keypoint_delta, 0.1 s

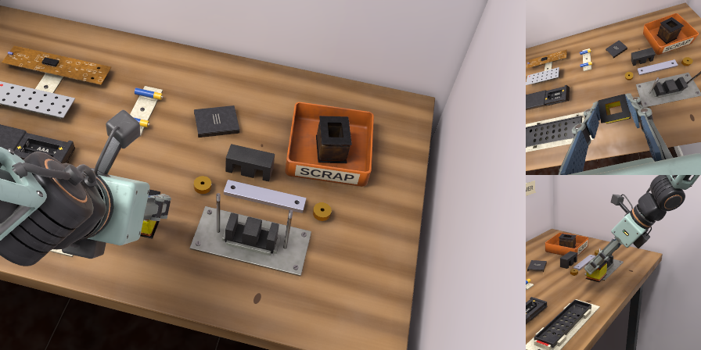R -121 636 446, 12 79 60, 98 1 -20, 51. Camera 727, 4 79 61, 100 -6 0

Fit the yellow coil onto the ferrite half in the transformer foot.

R503471500512500499492500500
